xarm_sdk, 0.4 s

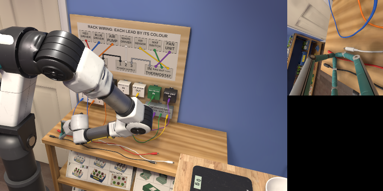R 441 82 762, 44 60 -67, -40 -54 -74, 2, tips 0 -6 200, 7 2 200, -8 2 200. Base. Camera -521 -507 1629, 86 12 -50, 17 -99 4
arm.set_servo_cartesian([440.9, 81.7, 762.2, -131.9, 0.1, -36.3])
arm.set_gripper_position(8)
arm.move_thumb(0.0, -6.5, 200.0)
arm.move_index(6.5, 2.4, 200.0)
arm.move_middle(-7.8, 2.4, 199.9)
base.move(0.0, 0.0, 0.0)

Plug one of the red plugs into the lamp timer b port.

arm.set_servo_cartesian([440.4, 81.3, 771.3, -132.0, 0.1, -36.3])
arm.set_gripper_position(0)
arm.move_thumb(0.0, 1.0, 199.3)
arm.move_index(-1.6, -0.5, 199.8)
arm.move_middle(-0.1, 0.0, 199.4)
base.move(0.1, 0.1, 0.0)
